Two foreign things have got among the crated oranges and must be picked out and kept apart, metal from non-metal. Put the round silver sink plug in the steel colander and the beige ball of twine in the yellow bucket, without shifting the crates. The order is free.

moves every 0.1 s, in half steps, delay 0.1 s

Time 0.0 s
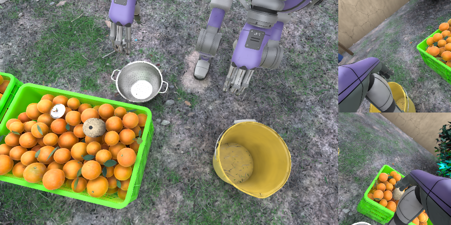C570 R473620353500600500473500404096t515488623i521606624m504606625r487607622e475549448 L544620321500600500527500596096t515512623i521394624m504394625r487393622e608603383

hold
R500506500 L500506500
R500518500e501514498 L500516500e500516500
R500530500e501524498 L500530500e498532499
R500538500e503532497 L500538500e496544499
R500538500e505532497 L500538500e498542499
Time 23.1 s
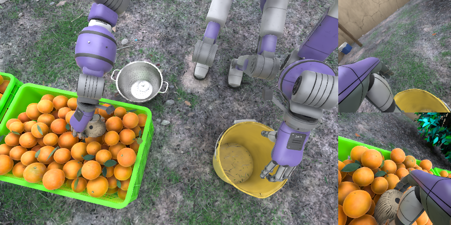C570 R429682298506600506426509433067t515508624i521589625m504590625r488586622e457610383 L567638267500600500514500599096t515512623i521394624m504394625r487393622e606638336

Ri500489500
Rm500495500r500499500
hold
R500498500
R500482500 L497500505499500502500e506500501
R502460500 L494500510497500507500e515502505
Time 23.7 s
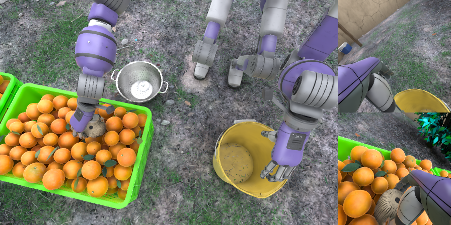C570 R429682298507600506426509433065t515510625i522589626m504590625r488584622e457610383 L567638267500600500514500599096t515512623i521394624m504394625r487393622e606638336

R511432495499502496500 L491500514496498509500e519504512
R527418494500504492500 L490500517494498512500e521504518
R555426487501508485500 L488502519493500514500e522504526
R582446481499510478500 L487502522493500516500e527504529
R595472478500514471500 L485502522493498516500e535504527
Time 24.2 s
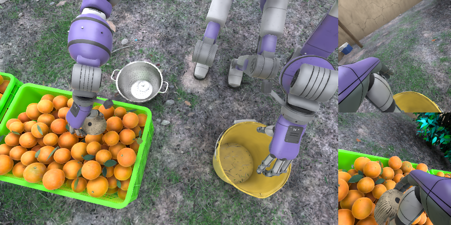C570 R435666296512599505425513436065t515510625i522589626m504590626r488584622e453605385 L565638270491600495513506599096t515512623i521394624m504394625r487393622e611639339

R601488477501516467500 L485500524492498518500e543500525
R605494474500516465500 L487502522490498521500e549498524
R603498476500516465500 L487504522492500520500e550498521
R601496477500516465500 L484506520492500518500e548496522
R596498480500516465500 L484506518492498518500e534496531
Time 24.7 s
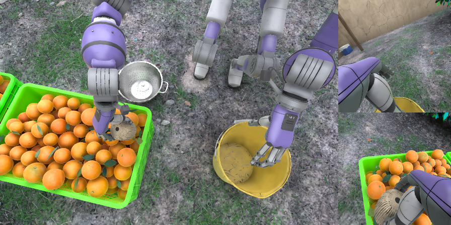C570 R463662290540592501423534446065t515510625i522589626m504590626r488584622e458612379 L560638276476596488510515598096t515512623i521394624m504394625r487393622e622639346

R596498480498516466500 L484508518490498519500
R595498478498518466500e533532482 L483510516490498519500
R594498478500516465500 L483510514492500518500
R596498480500516465500 L482514510492500518500
R600500479500516465500 L481518508492498518500
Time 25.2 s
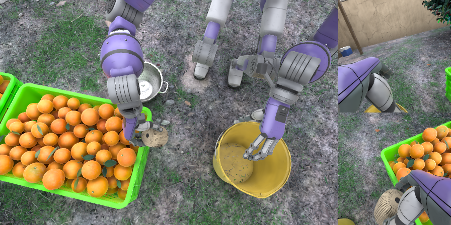C570 R488661284566575493430557457065t515510625i522589626m504590625r488584622e467621374 L555640280460590480505524597096t515512623i521394624m504394625r487393622e628638356

R602500479500516465500 L483520506492498518500
R604500478498516466500 L482520502492498518500
R606498480499516467500 L485520499491498516500
R602498480500516471500 L485520497493498514500
R596498480500514473500 L488518494494500512500
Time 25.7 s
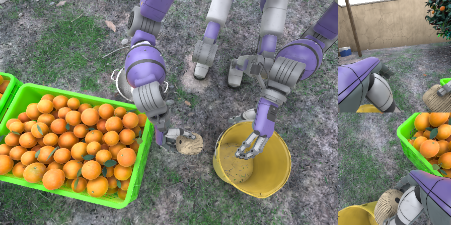C570 R516660278584552481445577466065t515510625i522589626m504590625r488584622e482630370 L550644280447581473500531595096t515512623i521394624m504394625r487393622e629637365

R576500484499510480500 L488516494496500507500
R553500490499506488500 L493512496
R527498494 L496508499
Ri498488499 L498502499
hold
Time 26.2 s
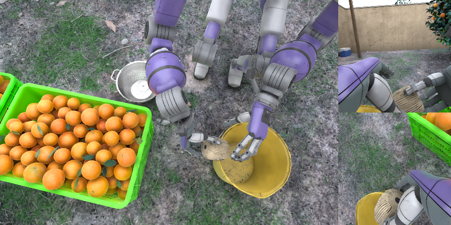C570 R534659274589538474455584470065t515510625i522589626m504590625r488584622e493635368 L547648279443577471497534594096t515512623i521394624m504394625r487393622e628636368

hold
L491514496t500498501i500502501m500503500r500503500e505502485
L479528490t500496501i500505501m500505500r500505500e504504472
L472540486t500496501m500505500r500505500e496504466
L470540484t500494501i500506501m500505500r500505500e490506467
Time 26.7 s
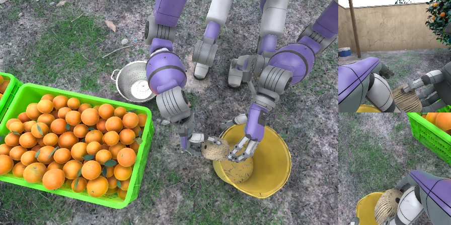C570 R534659274589538474455584470065t515510625i520589625m504590625r488584622e493635368 L545651278443577471497534594096t515510624i521397625m504396625r488396622e628637365

L472536484t500494500i500505500m500505500r500505500e492506467
L477530489t500495500i500505500m500505500r500505500e495504470
L486518493t500496500i500504500m500505500r500505500e498502482
L493510496t500495500i500504500m500505500r500505500
Lt500495500i500504500m500505500r500505500
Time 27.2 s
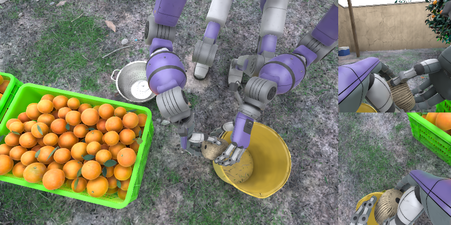C570 R534659274589539474455584470065t515510625i520589625m504590625r488584622e493635368 L539659275443577470497534594083t515502624i521405626m504404625r488404622e626638357

Lt500495500i500504500m500505500r500505500
L500500500t500495500i500504500m500505500r500505500
Lt500495500i500504500m500505500r500505500
Lt500499500i500504500m500505500r500505500
Lt500501500i500504500m500501500r500505500
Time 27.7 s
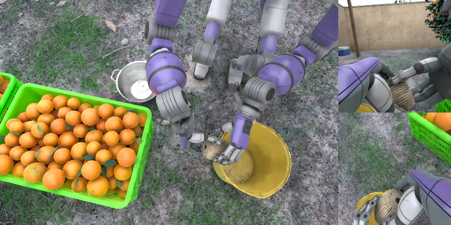C570 R534659274589538474455584470065t515510625i520589625m504590625r488584622e493635368 L538660275443577471497534594069t515496624i521412626m504411625r488412621e626638357

Lt499498500i500499500
R500500500 Lt500490500i500502500m500501500r500501500
Lt500482500i500506500m500504500r500501500
Lt500480499i500509500m500505499r500503500
Rt500513499i500491500m501496500 Lt500482499i500509500m500506499
Rt500504500i500497500m500499500 Lt500482499i500510500m500507499
Rt500499500i500501500m500501500r500501500
Rt500499500i500501500m500501500r500502500
Rt500498500i500502500m500502500r500503500
Rt500498500i500502500m500503500r500503500
Rt500492500i500505500m500506500r500507500
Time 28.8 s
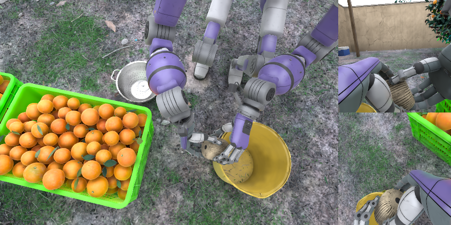C570 R534659274589538474455584470069t515507625i521591625m504592625r488586622e493635368 L538660275443577471497534594066t516494624i521413626m504413625r487414622e626638357

Rt500489500i500508500m500508500r500512500
Ri500506500m500505500
Rm500501500
R496500501
R481492506
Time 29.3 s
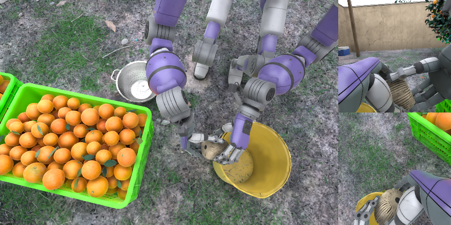C570 R534659274589538474455584470088t515496625i521599625m504599626r487598622e493635368 L538660275443577471497534594066t516494624i521413626m504413625r487414622e626638357

R460482513 L502500500
R441472520499496502500e454482515 L519498495503502497500
R430466524498492509500 L541498492504502493500
R440466526496484517500 L568498484507504486500
R456468524493478524500 L588500482510508479500
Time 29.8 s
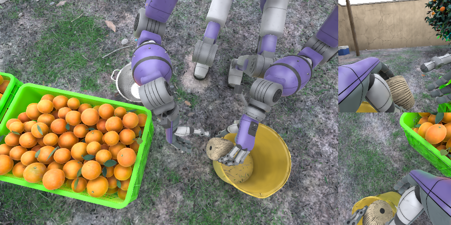C570 R521653279588542477452582467088t515496625i521599625m504598626r487598622e484632371 L544660274445579473500532595066t516494624i521413626m504413625r487414622e630637355

R469470526492476528500 L599502477513510475500e601458438
R476472528490476529500 L600512479514510472500e596448437
R480474529490476527500 L594528478514510472500
R480474529492474528500 L590548479516510470500
R482474531492474528500 L570568482518510469500
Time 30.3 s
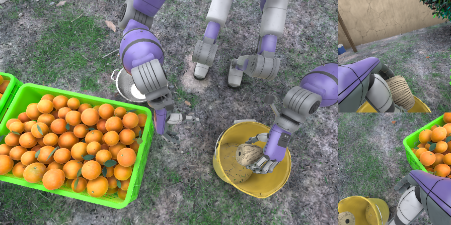C570 R513647287578562491443565450088t515496625i521599625m504598626r487598622e474626374 L570664269464592487514519597066t516494624i521413626m504413625r487414622e652627342

R482474531492476528500 L550584486516510470500
R483474533492476527500 L529596491516510470500
R481474531491478525500 L513606495516510470500
R484478526494482520500 L501606498514510472500e454522468
R488484521497488513500 L498606499512510473500
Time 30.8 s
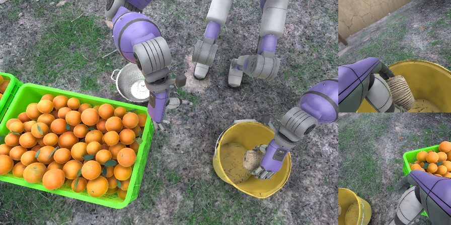C570 R508641295561579500441546433088t515496625i521599625m504598626r487598622e465619377 L580689267490599503526499597066t516494624i521413626m504413625r487414622e653624333

R494492512497494507500 L495604497511510475500
L496608499510508479500
L498604499506504488500
L500608502
L500602500
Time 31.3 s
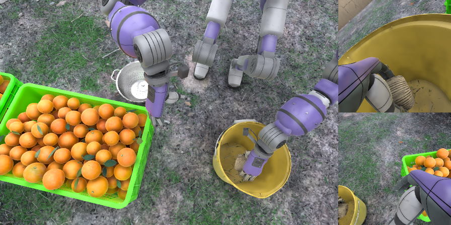C570 R506639297558582501442542431088t515496625i521599625m504598626r487598622e462617378 L580717266507599512531487594066t516494624i521413626m504413625r487414622e637631327

L500598500t499482499
L500582500
L502566501
L502548500
L500538500
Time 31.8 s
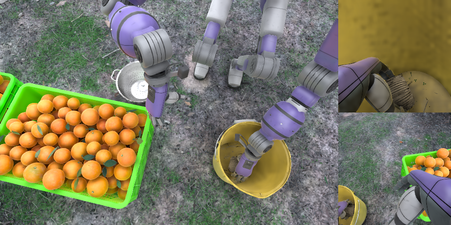C570 R506639297558582502442542431088t515496625i521599625m504598626r487598622e463617378 L580739266507599512531487594066t516494624i521413626m504413625r487414622e618634325

L500522502
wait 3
Lt499491500i500505500m500503500r500502500
Lt499500500i500501500m500501500r500501500
Lt500501500i500499500m500499500r500499500
Lt500501500i500498500m500498500r500498500
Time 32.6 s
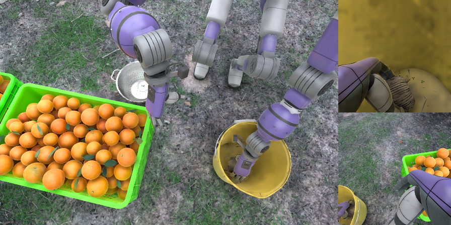C570 R506639297558582502442542431088t515496625i521599625m504598626r487598622e463617378 L580743267507599511531487594068t515496624i521413626m504412625r487414622e610634322

Lt500501500i500497500m500497500r500497500
Lt500502500i500497500m500497500r500497500
L500502500t500508500i500492500m500492500r500490500
Lt500508500i500491500m500491500r500489500
hold
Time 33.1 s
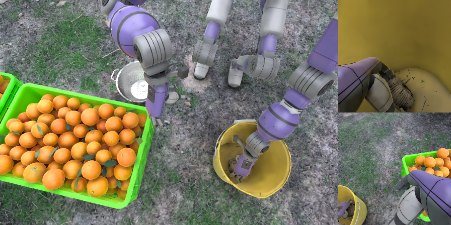C570 R506639297558582502442542431088t515496625i521599625m504598626r487598622e463617378 L580743267507599511531487594080t515501624i521406626m504406625r487406622e610634322

hold
hold
hold
L500494500
L500484500
L502468500
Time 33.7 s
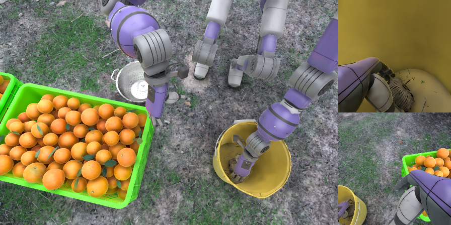C570 R506639297558582502442542431088t515496625i521599625m504598626r487598622e463617378 L580742266507599511531487594089t515505624i521401626m504401625r487400622e611634323

L500450500e571498512
L500428500
L500406502
L500394502
L500388500
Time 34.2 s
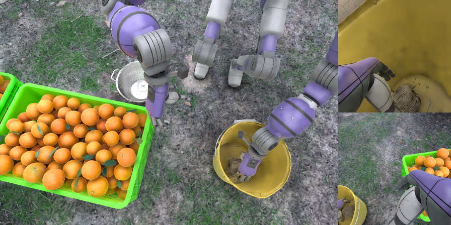C570 R506639297558582502442542431088t515496625i521599625m504598626r487598622e463617378 L580724267507599511531487594089t515505624i521401626m504401625r487400622e629633327

L498390499
L498390499e551474488
L500388498
L502388501
L503390505
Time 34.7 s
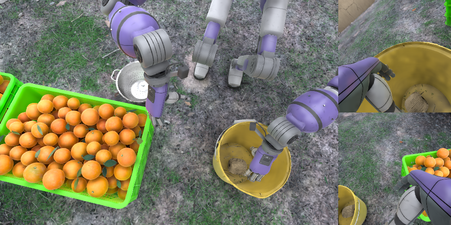C570 R506639297558582502442542431088t515496625i521599625m504598626r487598622e463617378 L580696267507599511531487594089t515505624i521401626m504401625r487400622e644627326

L505390511
L506396517e531472485
L507400523
L507416523
L506438519502500500500
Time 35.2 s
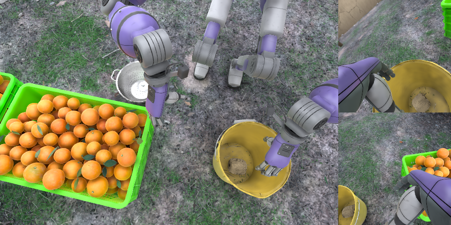C570 R506639297558582502442542431088t515496625i521599625m504598626r487598622e463617378 L582668272507599511531487594089t515505624i521401626m504401625r487400622e653620324

L504464509
L501484504
hold
hold
hold
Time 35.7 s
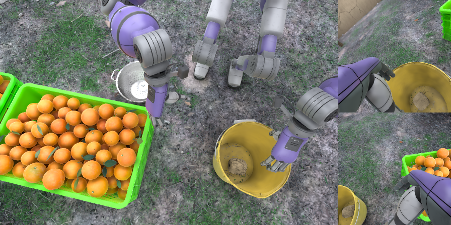C570 R506639297558582502442542431088t515496625i521599625m504598626r487598622e463617378 L583662274507599512531487594089t515505624i521401626m504401625r487400622e655618323

hold
hold
hold
hold
hold
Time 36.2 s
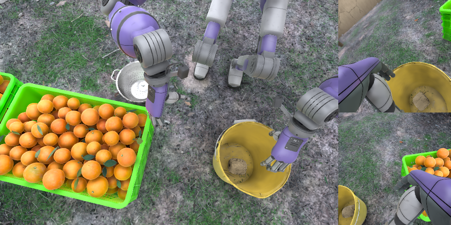C570 R506639297558582502442542431088t515496625i521599625m504598626r487598622e463617378 L583662274507599512531487594089t515505624i521401626m504401625r487400622e655618323

done
